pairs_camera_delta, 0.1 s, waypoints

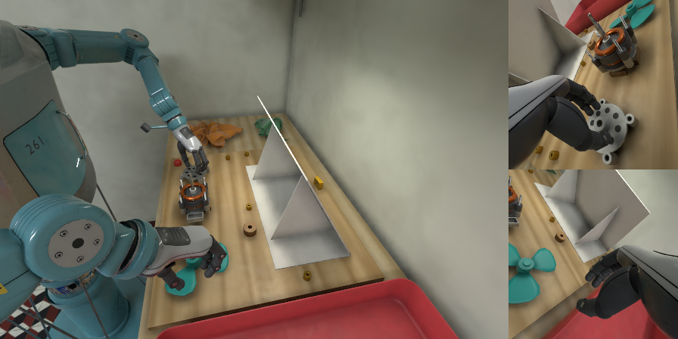R -100 173 403, 0 80 60, 83 -34 45, 31, tips 15 24 125, 24 70 125, 7 70 126. L -206 -10 832, -1 80 60, -83 -34 44, 40, tips 15 -19 125, 24 -74 125, 6 -75 125. Base. Camera 547, 1 -80 -60

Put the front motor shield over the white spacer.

R: position x=+0 y=+0 z=+0 rotation rx=-0.1 ry=+0.2 rz=+0.2 grip=+1 thumb thumb_x=-1 thumb_y=+0 thumb_z=+0 index index_x=+0 index_y=+0 index_z=+0 middle middle_x=+0 middle_y=+0 middle_z=+0 | L: position x=+0 y=+7 z=+5 rotation rx=+0.0 ry=+0.0 rz=-0.1 grip=+1 thumb thumb_x=+0 thumb_y=+0 thumb_z=+0 index index_x=+0 index_y=+0 index_z=+0 middle middle_x=+0 middle_y=-1 middle_z=+0 | base forward=+0 left=+0 turn_left=+0.0
